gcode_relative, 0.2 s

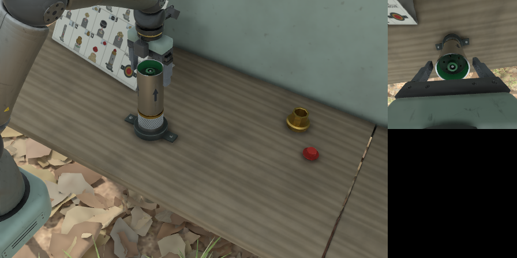R 489 -136 209, 0 0 -100, -9 -100 0, 98. Base. Camera -306 -671 967, 63 31 -71, 50 -87 6

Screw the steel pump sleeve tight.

G91 G1 X0.1 Y-0.2 Z1.1 A-0.1 B-0.1 C6.3 S97.7
